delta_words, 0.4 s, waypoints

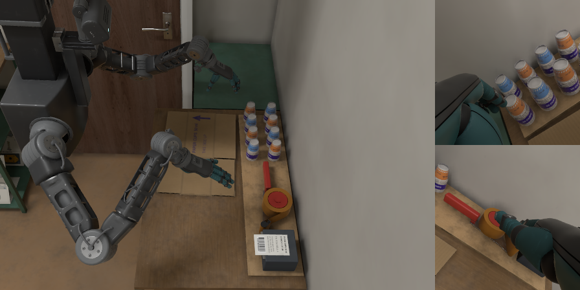R -2 1179 857, 0 100 0, 100 0 -1, 35, tips 66 96 78, 26 141 101, 4 151 104, -17 142 101. L 76 1216 1351, 0 100 0, -100 0 1, 96, tips 15 12 123, 21 -106 124, 4 -106 125, -13 -107 122. Base. Camera 1398, 3 76 65, 100 -5 0

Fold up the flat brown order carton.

R right 0 close 6t490507497i500503496m501502498r500503496 L right 0t522485501i501494498m500495500r500498499
